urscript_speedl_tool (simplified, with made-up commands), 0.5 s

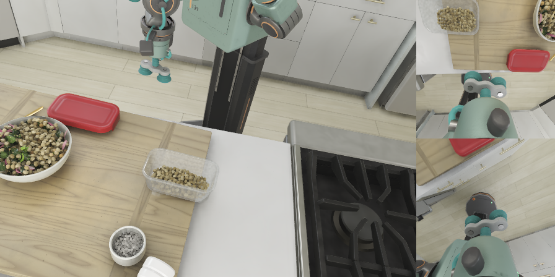R -161 444 907, 0 100 -3, -94 1 34, 40. L -55 487 637, -3 100 -1, -92 -2 39, 40. Camera 721, 10 73 68, 99 -14 0

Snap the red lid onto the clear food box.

right: speedl(in_tool([0.000, 0.000, 0.000, 0.00, 0.00, 0.00]), a=5)
right: rq_move(0)
left: speedl(in_tool([0.039, 0.208, 0.096, 0.01, -0.03, -0.19]), a=5)
left: rq_move(0)
